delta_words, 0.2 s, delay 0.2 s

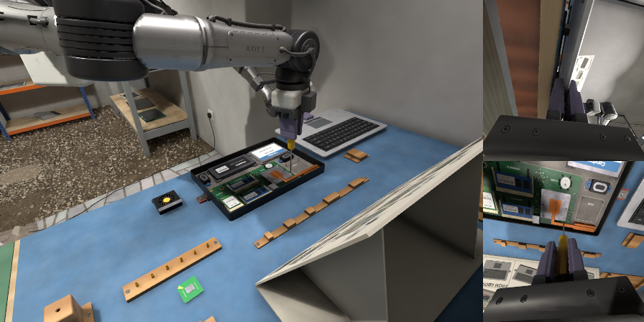R 97 266 533, 1 100 0, 57 -1 82, 16. L 219 394 877, 55 0 -83, 0 -100 0, 5. Base. Camera 406, -4 54 84, 100 7 0

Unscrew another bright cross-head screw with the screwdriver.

R right 3 away 2 cw 57 close 16 L right 0 tipaway 0 close 5 B500500500
